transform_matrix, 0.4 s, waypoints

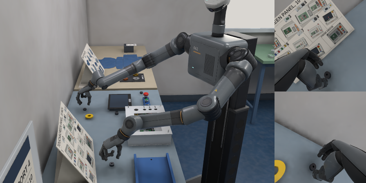R 605 -608 58, 1 0 -100, 77 -63 1, 41, tips 17 18 123, 26 75 125, 6 75 125, -13 40 67. L 684 25 58, -1 0 -100, -91 41 1, 41, tips 17 -18 124, 26 -75 125, 6 -75 125, -13 -40 67. Base. Camera 1133 1101 928, -44 -80 -41, -88 48 1
right matrix: 0.635 0.773 0.012 0.605 0.773 -0.635 -0.001 -0.608 0.007 0.010 -1.000 0.058; gripper: 0.041; thumb: 0.017 0.018 0.123; index: 0.026 0.075 0.125; middle: 0.006 0.075 0.125; ring: -0.013 0.040 0.067
left matrix: -0.411 -0.912 -0.008 0.684 -0.912 0.411 -0.001 0.025 0.004 0.007 -1.000 0.058; gripper: 0.041; thumb: 0.017 -0.018 0.124; index: 0.026 -0.075 0.125; middle: 0.006 -0.075 0.125; ring: -0.013 -0.040 0.067
base: 0.000 0.000 0.000

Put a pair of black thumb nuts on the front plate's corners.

right matrix: 0.635 0.772 0.012 0.605 0.772 -0.635 -0.001 -0.610 0.007 0.010 -1.000 0.034; thumb: 0.017 0.017 0.124
left matrix: -0.410 -0.912 -0.008 0.685 -0.912 0.410 -0.001 0.026 0.004 0.006 -1.000 0.035; ring: -0.013 -0.041 0.067
